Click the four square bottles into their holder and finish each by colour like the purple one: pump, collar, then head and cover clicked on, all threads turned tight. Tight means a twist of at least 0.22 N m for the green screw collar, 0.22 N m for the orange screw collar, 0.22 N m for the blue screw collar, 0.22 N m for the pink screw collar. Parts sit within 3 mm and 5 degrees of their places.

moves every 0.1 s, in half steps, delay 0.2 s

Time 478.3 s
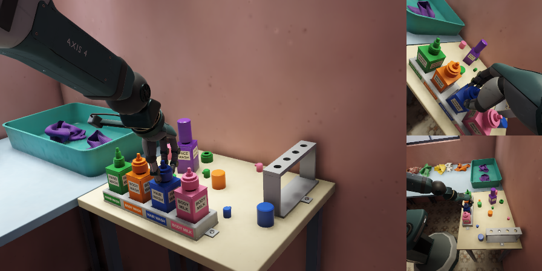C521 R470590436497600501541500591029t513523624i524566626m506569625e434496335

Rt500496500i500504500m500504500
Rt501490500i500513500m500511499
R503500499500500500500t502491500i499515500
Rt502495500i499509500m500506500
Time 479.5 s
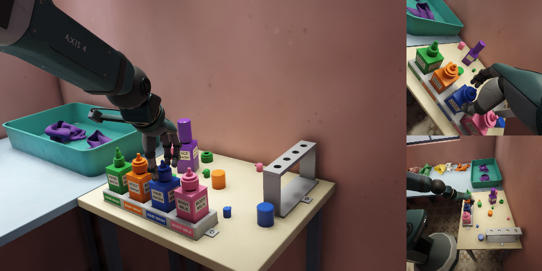C521 R471586436497600501541500591053t515513624i524581626m507581625e434495334

R506424542498496499500
R509440563498496499500
R513464582500496500500
R516490594501494498500
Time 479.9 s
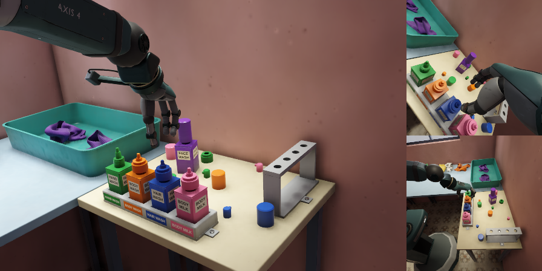C521 R472570440498600501540500591053t515513624i524580626m507581625e433495333

R515508598501494498500
R516516601501494498500
R516518601501494498500
R514522600501496498500
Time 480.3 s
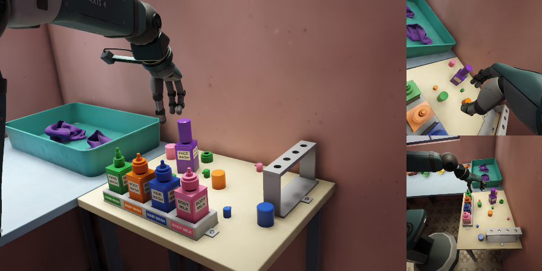C521 R475564461498600500536501593053t515513624i524580626m507581625e439499350

R513524594501496498500
R512530584501496498500
R510536569
R507534545503498499500
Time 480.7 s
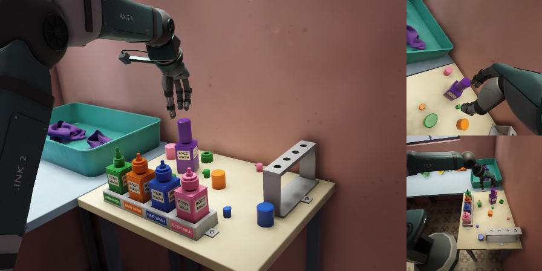C521 R478568480499600499533501594053t515513624i524580626m507581625e445510370

R503524521
R500512507
R501506503
R500504500
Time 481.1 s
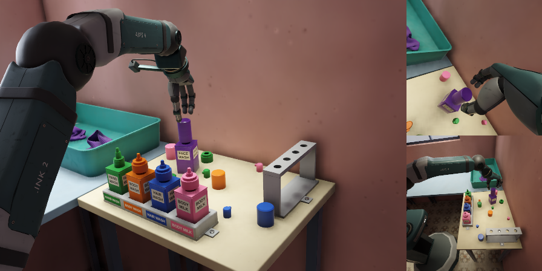C521 R481575493500600499531501595053t515513624i524580626m507581625e448518380

hold
hold
hold
hold
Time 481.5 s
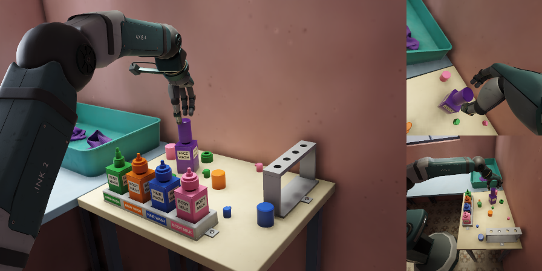C521 R480577493500600500531500595053t515513624i524580626m507581625e448518380

hold
R499498502
R497498501
hold
R500500500
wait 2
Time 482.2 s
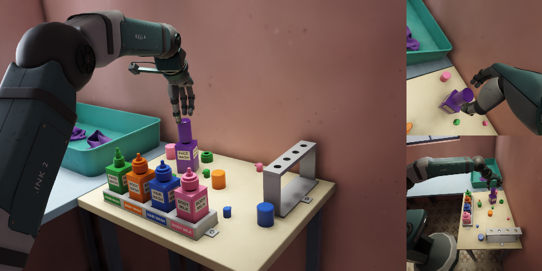C521 R480576493500600500531500595053t515513624i524580626m507581625e448518380

R500512500
R500526500
R500528500
R498522499
R498512499
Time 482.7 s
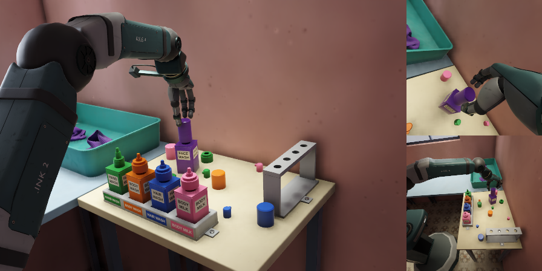C521 R480578493500600500531500595053t515513624i524580626m507581625e448519381

hold
hold
R500500500
Rt500505500i500495500m500495500
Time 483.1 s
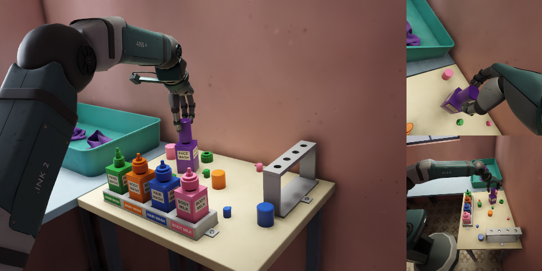C521 R480582493500600500531500595053t515513624i524580626m507581625e448519381

hold
Rt500505500i500494500m500495500
Rt500504500i500494500m500495500
Rt500504500i500493500m500495500
Rt500504500i500493500m500495500
